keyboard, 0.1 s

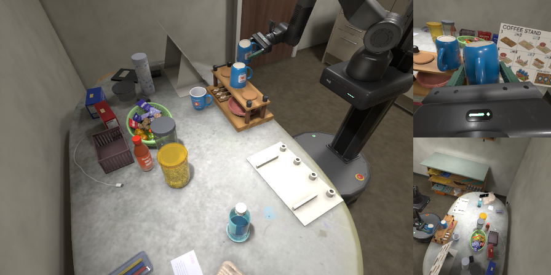R 164 538 1077, -88 21 -42, -46 -23 86, 77. Base. Camera 748, -4 73 68, 100 5 0

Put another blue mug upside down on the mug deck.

> d3 f5 s2 k3 e1 l1 x10
